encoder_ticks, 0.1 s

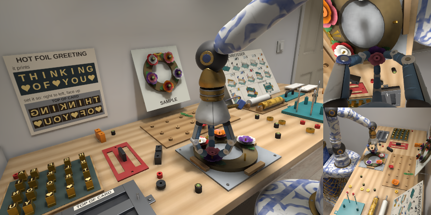R joints -37 -2 -9 129 -1 53 -111, 330 138 57, 0 -1 -100, -75 66 -1, 36, tips 0 -27 146, 23 13 146, -22 13 146. Torso joints 428. Base. Camera 6 460 344, 83 -45 -32, -50 -86 -9
1632,2024,1945,3520,2037,2650,789,36,0,-27,146,23,13,146,-22,13,146,428,0,0,2048

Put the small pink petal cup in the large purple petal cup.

1633,2030,1945,3526,2038,2637,788,33,0,-26,146,21,12,145,-22,13,146,428,0,0,2048
